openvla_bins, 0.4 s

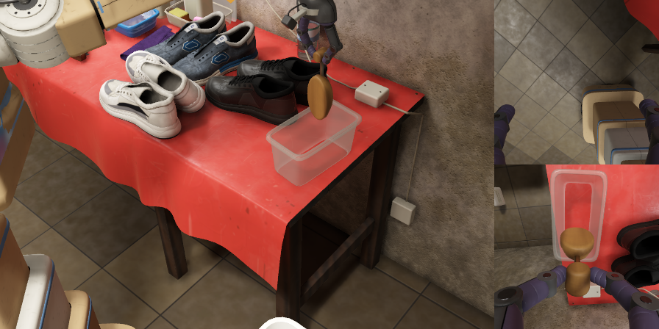R 149 -225 1233, 15 66 73, -66 -48 58, 19, tips 0 -16 146, 0 19 146. L -870 -319 1379, 4 74 67, 100 -7 2, 126, tips 0 75 146, 0 -74 147. Camera 962, -4 -74 -67

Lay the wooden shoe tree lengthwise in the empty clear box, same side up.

129 162 157 142 138 116 8 128 128 128 128 128 128 128 128 128 128 128 128 255 128 128 128 128 128 128
